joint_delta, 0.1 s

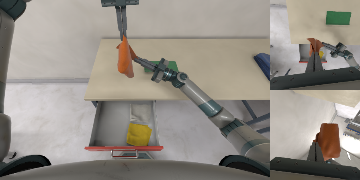R joints 26 33 -40 107 130 -21 -96, 619 -11 1099, 40 89 21, -87 45 -23, 2. L joints 105 19 -84 86 109 -102 -100, 603 51 1237, -9 -2 -100, 17 -98 0, 3. Torso joints 795. Base. Head 0 55. Camera 128 -1 1509, 57 0 -82, 0 -100 0

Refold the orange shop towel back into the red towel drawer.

R528527469509497514541498 L499501499498504499512503 B500500500
